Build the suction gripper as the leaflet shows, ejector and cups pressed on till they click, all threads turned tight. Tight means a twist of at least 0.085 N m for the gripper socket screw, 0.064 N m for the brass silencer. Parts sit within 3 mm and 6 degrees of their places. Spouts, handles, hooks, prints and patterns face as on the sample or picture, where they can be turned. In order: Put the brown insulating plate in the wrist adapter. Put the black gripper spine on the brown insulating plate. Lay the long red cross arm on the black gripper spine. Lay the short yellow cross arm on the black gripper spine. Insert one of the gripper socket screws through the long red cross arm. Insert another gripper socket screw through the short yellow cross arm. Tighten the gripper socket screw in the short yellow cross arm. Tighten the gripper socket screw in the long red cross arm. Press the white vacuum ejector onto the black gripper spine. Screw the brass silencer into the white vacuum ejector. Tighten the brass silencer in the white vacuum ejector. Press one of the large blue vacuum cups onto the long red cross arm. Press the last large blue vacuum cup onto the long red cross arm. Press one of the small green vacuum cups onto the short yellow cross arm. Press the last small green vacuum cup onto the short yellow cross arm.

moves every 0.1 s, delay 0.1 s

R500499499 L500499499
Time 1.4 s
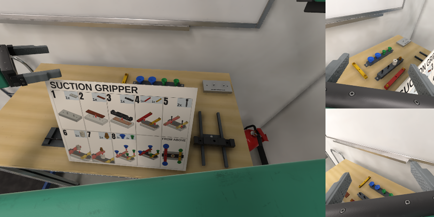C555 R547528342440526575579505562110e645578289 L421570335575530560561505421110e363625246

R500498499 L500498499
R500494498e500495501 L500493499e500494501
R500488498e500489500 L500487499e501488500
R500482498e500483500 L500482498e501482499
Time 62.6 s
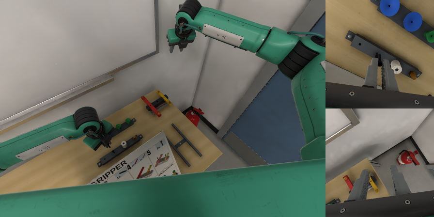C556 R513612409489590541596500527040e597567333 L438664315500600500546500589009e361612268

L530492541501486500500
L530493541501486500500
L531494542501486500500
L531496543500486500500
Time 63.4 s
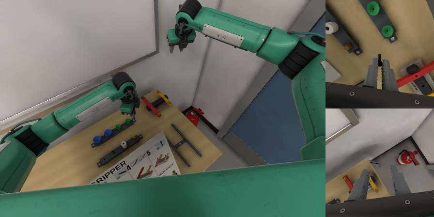C556 R513612408489590541596500527040e597567333 L464660352500600499506501600009e394618296

L530501542501486500500
L528504539502488500500
L524506534502491500500
L516507523501495500500
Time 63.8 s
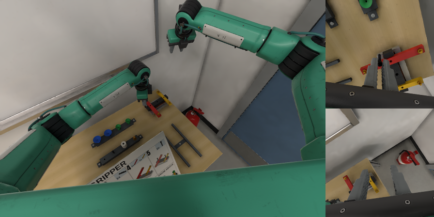C556 R513612408489590541596500527040e596567333 L476662369500600499487501599009e411615306

L509507513501498500500
L502505505
hold
hold
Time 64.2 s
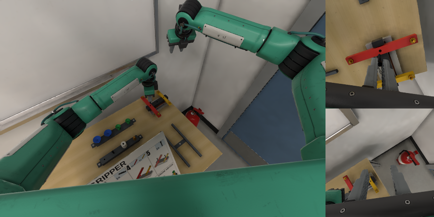C556 R513612408489590541596500527040e596567333 L479664375500600500484500599009e415615307

hold
hold
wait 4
L499500498
L499501498502500500500
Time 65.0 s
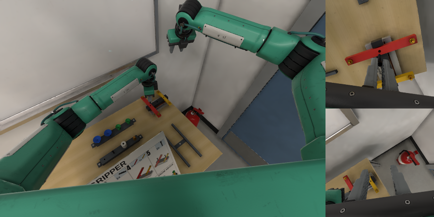C556 R513612408489590541596500527040e596567333 L479665374500600500484500599009e415615307

L499502499
L499503499501500501500
L499504499
L499504499
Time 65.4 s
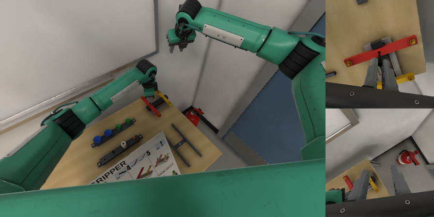C556 R513612408489590541596500527040e597567333 L479666374499600502484498599009e415615307

L499504499
L500504499
L500504499
L500504499
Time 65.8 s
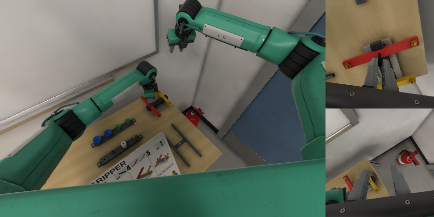C556 R513612408489590541596500527040e596567333 L479669374499600502484498599009e415616306

L499504499
L499505499
L499505499
L500505498
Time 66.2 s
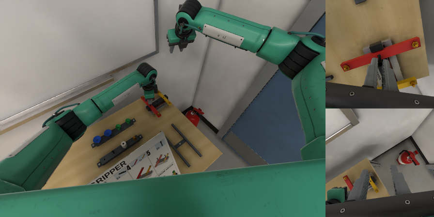C556 R513612408489590541596500527040e596567333 L479671374499600502484498599009e415617306

L500504499
L500504499
L500504499
L499505498
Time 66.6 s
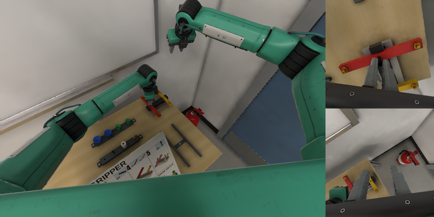C556 R513612408489590541596500527040e596567333 L479673375499600502484498599009e416617305

L499505498
L499505499
L500504499
L500504499
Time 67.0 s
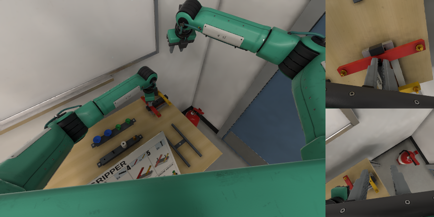C556 R513612408489590541596500527040e596567333 L479676374499600502484498599009e416618305

L499504499
L499504499
L499503499
hold
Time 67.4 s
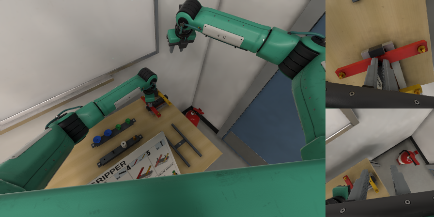C556 R513612408489590541596500527040e596567333 L479677375499600502484498599009e417619305

hold
L499501499501523500500
L498500499501547500500
L498500499500558500500
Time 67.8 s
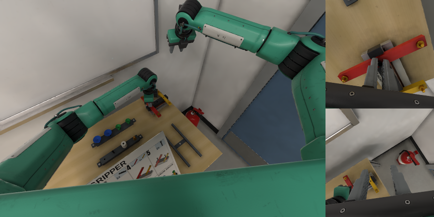C556 R513612408489590541596500527040e596567333 L479677375500600502517498599009e414617306

L498500498500559500500
L498501498501558500500
L498501498501558500500
L498501498501559501500
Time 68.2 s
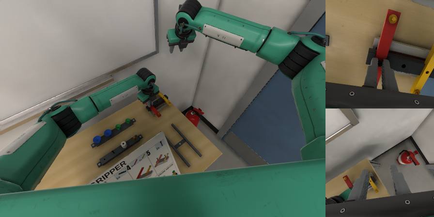C556 R513612408489590541596500527040e596567333 L479677374502600502585497552009e411611309

L497501498500559501500
L497501498500559501500
L497501498500559501500
L497501498500559501500
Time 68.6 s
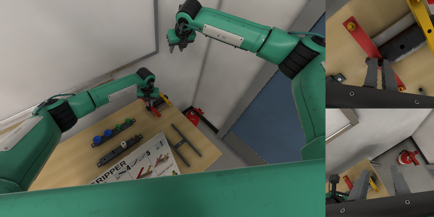C556 R513612408489590541596500527040e596567333 L479677374503600500595498469009e410606312

L497501498500558500500
L497501499500558500500
L497501499500558501500
L497501499500559501500
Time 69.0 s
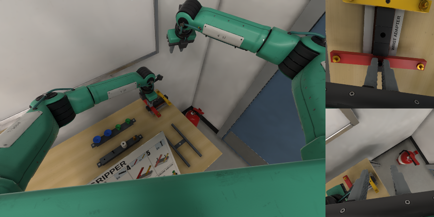C556 R513612408489590541596500527040e596567333 L479677375502600498539498408009e410601314

L497501499500559501500
L497501499501559501500
L497501499501558500500
L497501499500559501500
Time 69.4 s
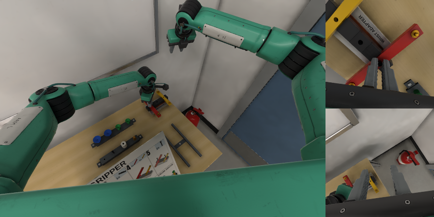C556 R513612408488590541596500527040e596567333 L479677375500600498456498410008e411597316

L497501499500559501500
L497501499500559501500
L497500499500558501500
L498500499500559501500
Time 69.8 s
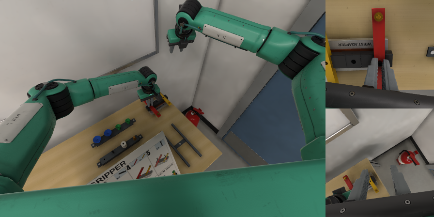C556 R513612408489590541596500527040e596567333 L479677375498600499403498474008e412593318

L498500499501556501500
L498500499501540500500
L498500499500522500510
L498500499500509501500
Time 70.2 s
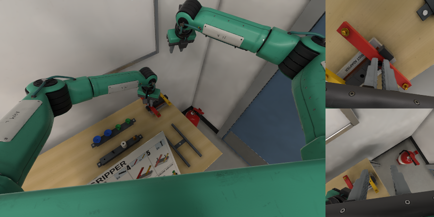C556 R513612408489590541596500527040e596567333 L479677375498600500405498532017e411591318

hold
hold
hold
hold
R504503498501496500500 L499492499
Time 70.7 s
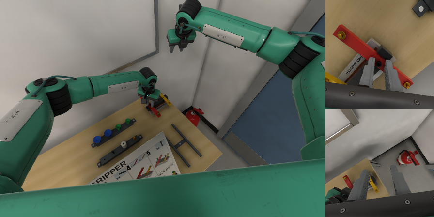C556 R513612408489590541596500527040e596567333 L479678375497600500406497534018e412591318

R510507498502491501500 L498484497500498500510e496498500
R516512498505479502500 L493477487500490499500
R520515498508467504500 L487475474500481499500
R522517496509461506500 L479477464500469500500
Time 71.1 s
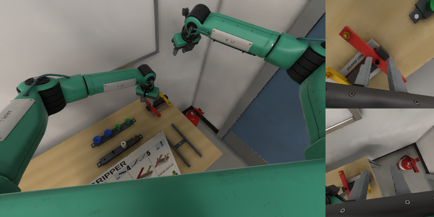C556 R519617408474587541584500554040e607571327 L476669370498600500402498521028e404588317

R522516495509460508500 L474483455499460500500
R521515495508461509500 L472489453499457499500
R520515495506461509500 L472493452499457499500
R520515494505461510500 L472495452500456499500
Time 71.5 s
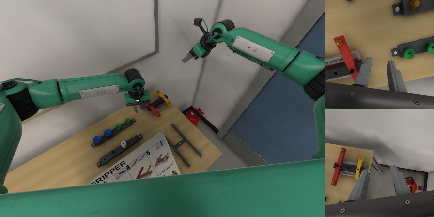C556 R528624407443578526541501591040e618581319 L465664351499600499407499462028e385588309

R521516492504462510500 L471496451500456500500
R520516491502463510500 L471498450499455500500
R518516491500464510500 L471499450499455500500
R513514493500474508500 L470501450500456500500
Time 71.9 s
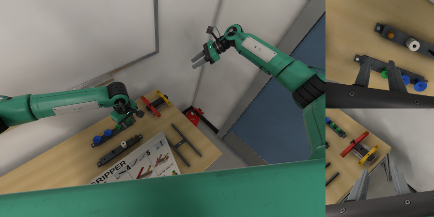C556 R539632404426566487484501599040e611589321 L452663328500600499457499410028e369591295

R508512494500485504500 L471502451500456500500
R504507496500493501500 L474504454500460500500
L477507458500466500500
L484509470500479500500
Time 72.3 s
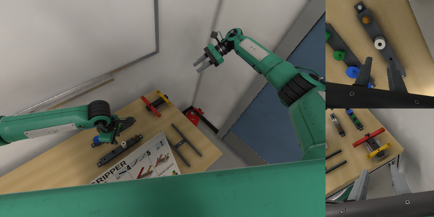C556 R540635403425564481475500597040e606590323 L442664312500600500505500400028e357594278

L491509483500490500500
R500500499 L496506493
hold
hold
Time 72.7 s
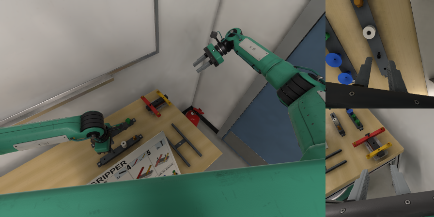C556 R540635403426564481475500597040e606590323 L439667307500600500514500401028e354595273

hold
hold
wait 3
R499499498 L499504499
L497509498
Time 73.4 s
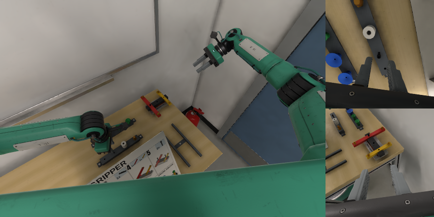C556 R540635403426564481475500597040e606590323 L439668308500600500514500401028e354595274

L495516498
L494521498
R500499499 L496520498
L499516499
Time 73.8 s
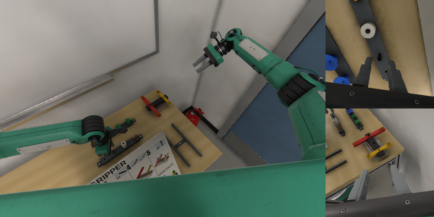C556 R540635403426564481475500597040e606590323 L437677307500600500514500401028e355597272

L500511499
L500508499500500500500
hold
L500501499
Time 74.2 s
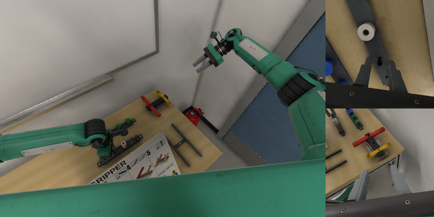C556 R540635403426564481475500597040e606590323 L437680307500600500514500401028e355599271

hold
L500499499500500500472
hold
hold
hold
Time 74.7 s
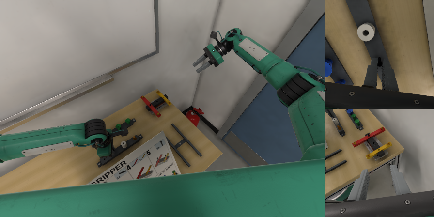C556 R540635403426564481475500597040e606590323 L437680307500600500514500401008e355599271

hold
hold
L500493499
L501485500
L503475503500496500500
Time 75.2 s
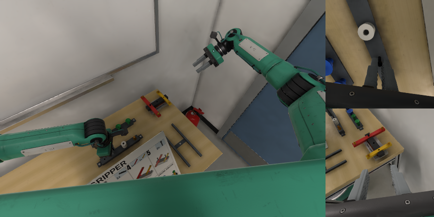C556 R540635403426564481475500597040e606590323 L437677307500600500514500401008e355598271

L506468508500490500500
L515468519500476500500e510496520
L523471530500461500500e520503529
L529478538500452500500
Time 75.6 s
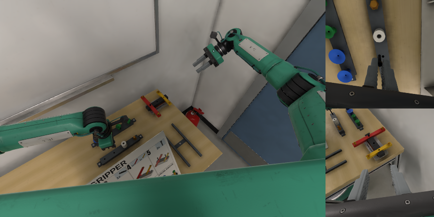C555 R540635403426564481475500597040e606590324 L443664315500600500547500411008e359597279

L531484540500450500500
L532489541500449500500
L532492542500448500500
L532495542500448501500
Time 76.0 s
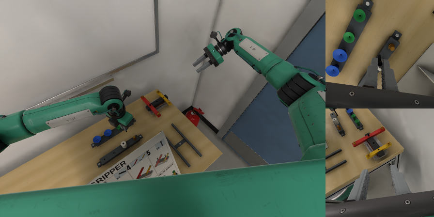C556 R540635403426564481475500597040e606590323 L456659333500600499594499467008e373604291

L531496542501448501500
L531497542501448500500
L532498542501448500500
L532500542501448500500
